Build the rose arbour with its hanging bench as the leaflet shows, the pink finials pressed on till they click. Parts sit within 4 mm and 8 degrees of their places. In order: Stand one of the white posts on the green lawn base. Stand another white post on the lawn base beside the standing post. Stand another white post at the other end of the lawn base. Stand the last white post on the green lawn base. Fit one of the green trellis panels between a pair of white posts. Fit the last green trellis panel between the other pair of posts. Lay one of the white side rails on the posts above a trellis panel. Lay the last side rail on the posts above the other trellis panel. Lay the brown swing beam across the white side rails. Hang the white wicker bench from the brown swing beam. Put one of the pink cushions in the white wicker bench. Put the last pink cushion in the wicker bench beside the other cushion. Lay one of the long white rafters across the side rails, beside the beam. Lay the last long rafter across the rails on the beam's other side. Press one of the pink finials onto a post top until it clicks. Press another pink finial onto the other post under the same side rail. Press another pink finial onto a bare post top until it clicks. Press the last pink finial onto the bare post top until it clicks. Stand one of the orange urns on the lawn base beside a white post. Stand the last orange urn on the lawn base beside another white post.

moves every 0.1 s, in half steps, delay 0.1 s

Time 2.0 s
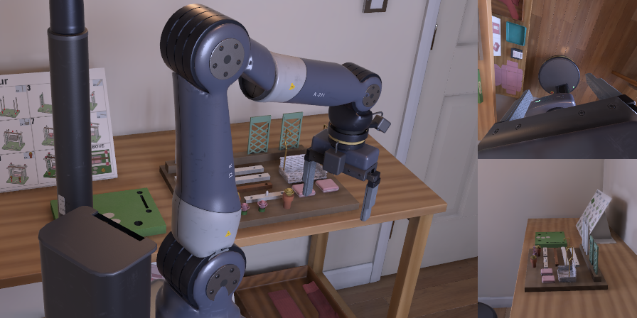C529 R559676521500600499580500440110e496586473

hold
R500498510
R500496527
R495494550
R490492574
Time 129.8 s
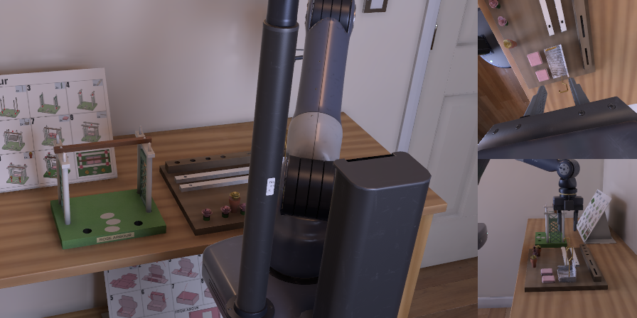C529 R571705681500600499463501593046e559613604

R532524513
R511512504
hold
hold
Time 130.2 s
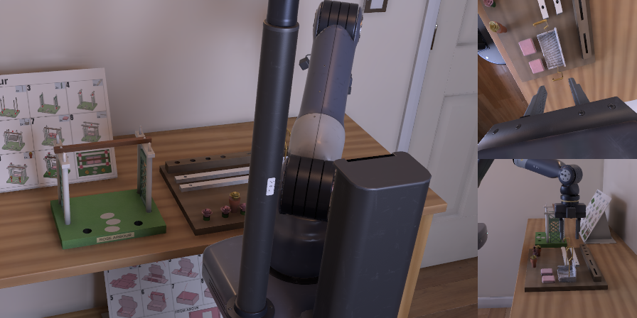C529 R580710685500600499463501593046e563619608

hold
hold
R497500497
R495500497
hold
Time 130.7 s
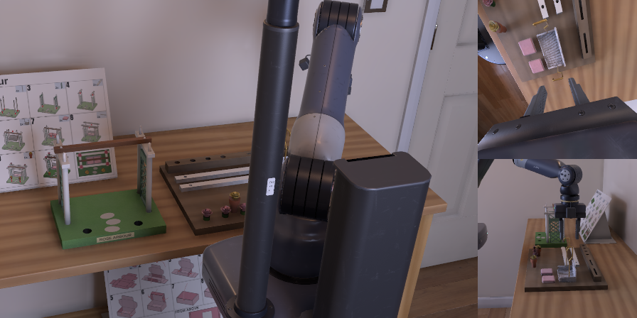C529 R579710685500600499463501593046e563619608

hold
hold
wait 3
R502512498
R504528499500502500500
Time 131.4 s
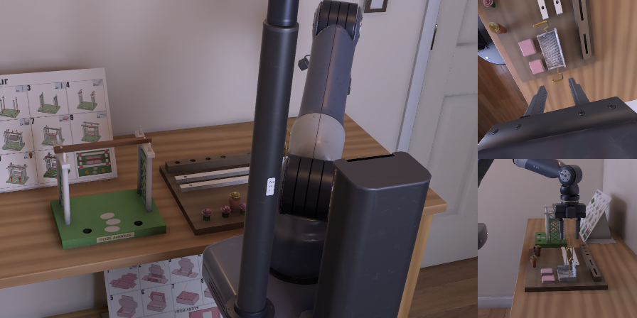C529 R579710685500600499463501593046e563619608

R504542499
R502544500
R500538500
R500526500
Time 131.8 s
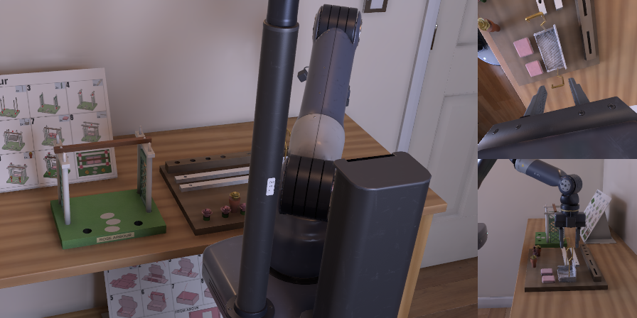C529 R579720685500600499464501593046e564623611

R500514498
hold
hold
R500498498502500500472
hold
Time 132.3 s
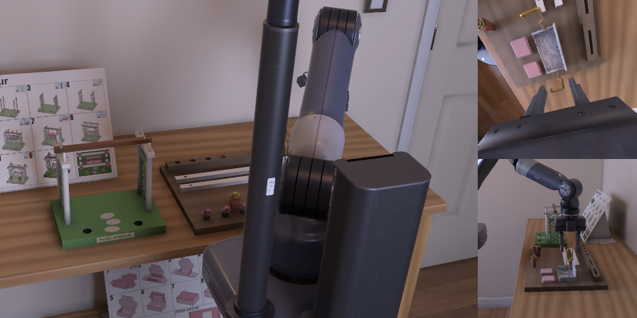C529 R579722685500600499464501593046e564623611

R502498498500500500500
hold
R500498498
hold
